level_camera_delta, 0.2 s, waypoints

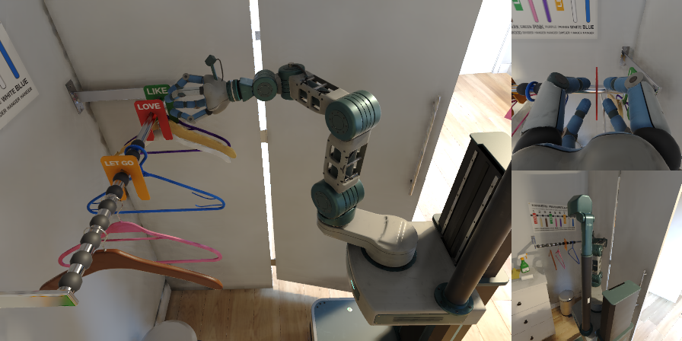R -265 443 866, -99 12 2, 10 70 71, 38, tips 0 -28 157, 29 0 158, 0 29 158, -29 0 158. Base. Camera 1767, -5 64 77, 100 8 0

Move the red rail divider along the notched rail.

R476504500500500500492t500505500i495500500m500495500r505500500 B500500500
